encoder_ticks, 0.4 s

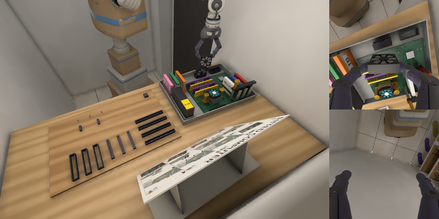R joints 152 4 -146 69 -85 71 35, 404 -243 380, 0 0 -100, 0 100 0, 126, tips 0 -74 146, 0 74 147. L joints 34 146 -110 94 -27 41 19, -140 666 157, 0 0 -100, -82 57 0, 54, tips 0 35 146, 0 -36 146. Torso joints 480. Base. Camera 492 1082 602, -41 -50 -76, -75 66 -3
3782,2089,391,2830,1083,2860,2448,126,0,-74,146,0,74,147,2435,3714,796,3117,1737,2517,2259,54,0,35,146,0,-36,146,480,0,0,2048

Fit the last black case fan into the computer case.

3781,2088,391,2829,1083,2860,2447,126,0,-74,146,0,74,147,2580,3672,623,2942,1731,2548,2264,39,0,11,140,0,-3,136,480,0,0,2048
